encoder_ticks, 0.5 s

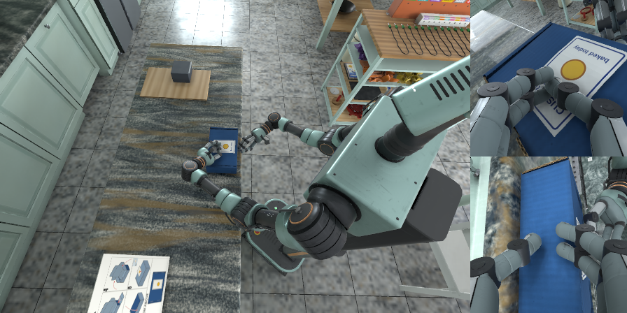R joints 8 2 66 79 -79 -90, 477 -31 933, 15 95 -26, 26 22 94, 14, tips 0 -16 146, 12 15 146, -12 15 146. L joints 23 3 59 70 -80 -29, 570 56 972, 15 -90 -41, -92 2 -38, 0, tips 0 5 145, 12 -3 146, -12 -4 146. Torso joints 871. Base. Camera 176 419 1910, 28 -36 -89, -75 -66 3
2141,2071,2803,2952,1153,1020,14,0,-16,146,12,15,146,-12,15,146,2314,2085,2723,2842,1138,1722,0,0,5,145,12,-3,146,-12,-4,146,871,0,0,2048

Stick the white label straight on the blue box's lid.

2141,2072,2804,2952,1153,1022,15,0,-17,145,12,15,146,-12,15,146,2275,2071,2777,2824,1140,1744,0,0,5,144,12,-2,146,-12,-3,146,871,0,0,2048
